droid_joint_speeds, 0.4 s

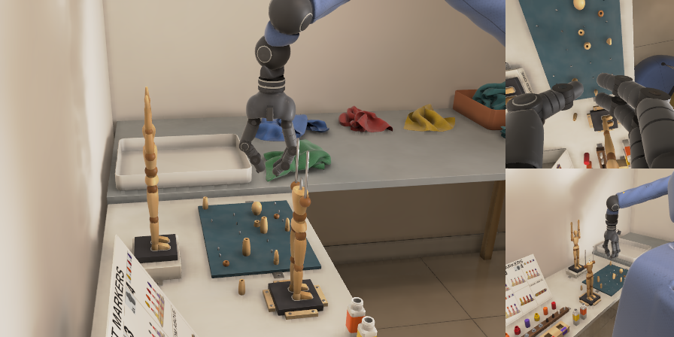R joints 126 30 -125 108 -66 24 -28, 745 -162 208, 0 0 -100, -98 -19 0, 17, tips 0 -20 176, 15 19 178, -15 19 178. Torso joints 565. Camera 471 1027 709, 23 -89 -39, -97 -26 2

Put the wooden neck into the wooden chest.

[-0.32, 0.16, 0.00, -0.16, -0.02, -0.25, -0.15, 0.89, 0.000, 0.000, 0.000, 0.000, 0.000, 0.000, 0.000, 0.000, 0.000, -0.001]
